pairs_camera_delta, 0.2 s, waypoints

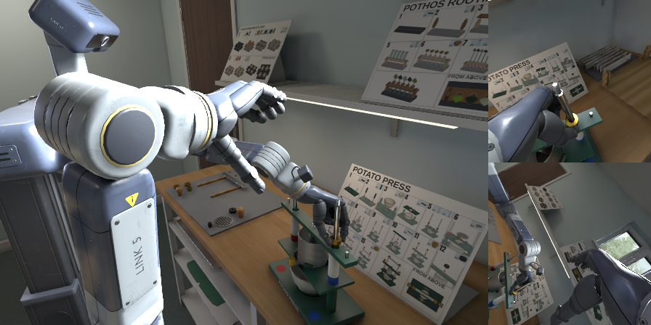R 23 -21 422, 61 48 63, 10 -84 54, 96, tips 15 -12 123, 21 106 124, 4 106 125, -13 107 122, -28 104 102. L 212 177 709, 20 98 0, -94 19 -28, 10, tips 15 -30 124, 15 -65 125, 6 -45 62, -10 -43 56, -22 -42 51. Base. Camera 675, -6 -93 -37

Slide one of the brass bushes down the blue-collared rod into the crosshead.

R: position x=+0 y=+0 z=+0 rotation rx=-0.3 ry=+0.1 rz=+0.0 | L: position x=+0 y=+4 z=+1 rotation rx=-0.3 ry=+0.1 rz=-0.1 grip=-10 thumb thumb_x=+2 thumb_y=-15 thumb_z=-4 index index_x=+3 index_y=+15 index_z=-5 middle middle_x=+0 middle_y=+0 middle_z=+0 ring ring_x=+0 ring_y=+0 ring_z=+0 little little_x=+0 little_y=+0 little_z=+0 | base forward=-1 left=+0 turn_left=+0.0
